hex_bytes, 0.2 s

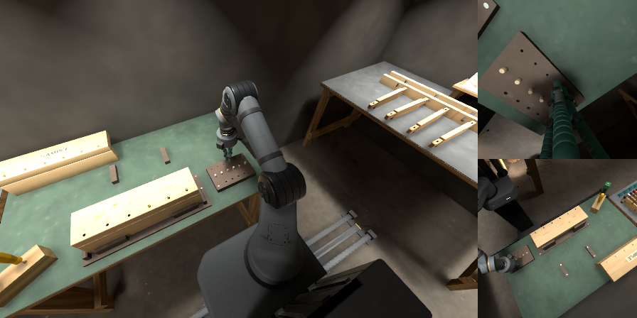R -55 807 647, 0 100 -1, -48 1 87, 8. Base. Camera 866, 0 78 62, 100 0 0

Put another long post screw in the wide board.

7FF7FE775800800800FFF800800800
